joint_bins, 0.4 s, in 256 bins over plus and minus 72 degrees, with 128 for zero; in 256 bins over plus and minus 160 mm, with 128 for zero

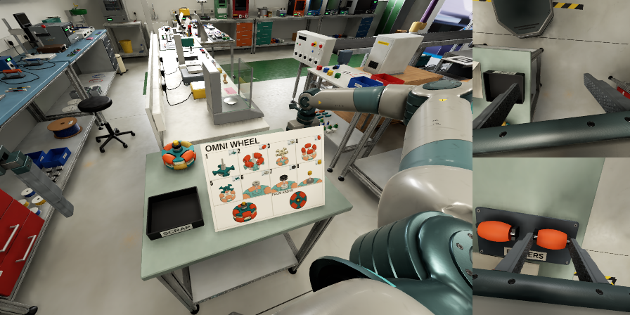R joints 103 73 -121 84 -84 71 21, 548 -621 43, 0 1 -100, -22 -98 -1, 72. L joints 109 46 -82 126 -67 99 -97, 449 201 307, 0 0 -100, 0 100 0, 128. Torso joints 757. Base. Head -31 42. Camera 127 -44 608, 63 -38 -68, -51 -86 0

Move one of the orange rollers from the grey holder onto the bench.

128 128 128 128 127 128 129 69 128 128 128 128 128 128 128 255 128 128 128 128 128 128
